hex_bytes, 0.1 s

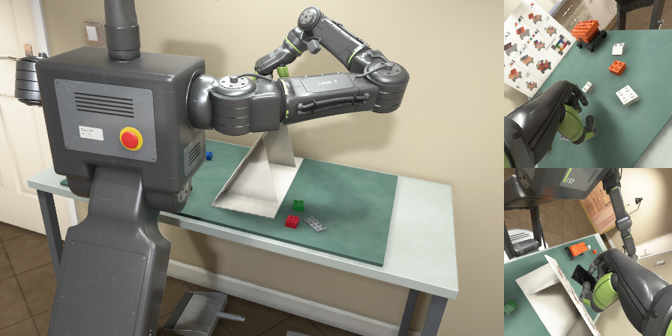R 57 357 1137, -2 99 14, -99 0 -12, 7, tips 18 31 106, 18 63 108, 7 44 65, -10 42 58, -21 41 52. L -388 642 1421, 0 100 -1, -74 0 67, 12, tips 18 -28 106, 18 -66 107, 7 -44 74, -10 -40 66, -21 -39 60. Base. Camera 693, 2 45 89, 100 -4 0

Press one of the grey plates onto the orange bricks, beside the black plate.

7FA804803800800800F678008008008008008008008008008008008008008008007FA802804800800800DFD8008008008008008008008008008008008008008008007C396F739
